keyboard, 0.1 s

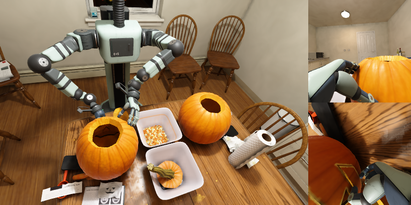R -154 750 459, 66 -24 -71, 16 97 -18, 16, tips 14 19 91, 14 56 92, 5 37 53, -9 35 48. L -60 616 432, -44 53 -72, -60 43 68, 81, tips 13 10 103, 18 -89 104, 4 -90 105, -11 -90 102. Camera 843, 10 74 67, 99 -13 0

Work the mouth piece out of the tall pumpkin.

R> a1 w2 x15 thumb -1 -3 1 index -1 3 2 ring 0 1 -1
